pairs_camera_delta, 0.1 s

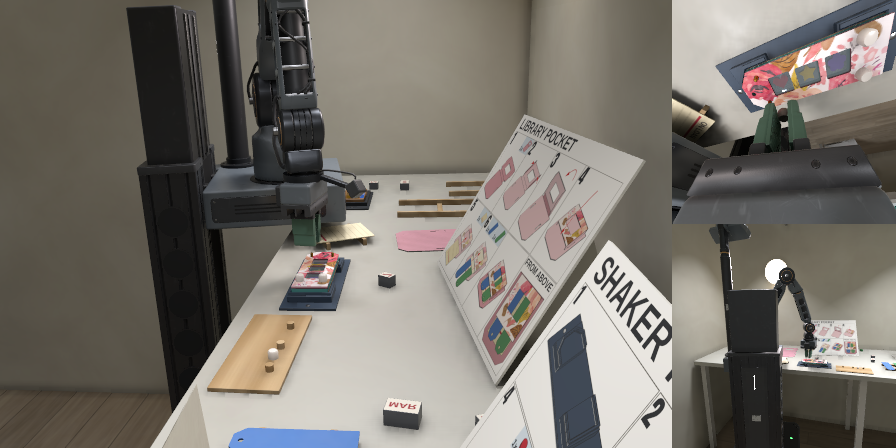R -50 23 1088, 5 96 28, -30 28 -91, 13. Base. Camera 401, -5 -96 -28

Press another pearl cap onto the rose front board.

position x=+4 y=+4 z=+19 rotation rx=+0.2 ry=+0.0 rz=-0.1 grip=-13 | base forward=+0 left=+0 turn_left=+0.0
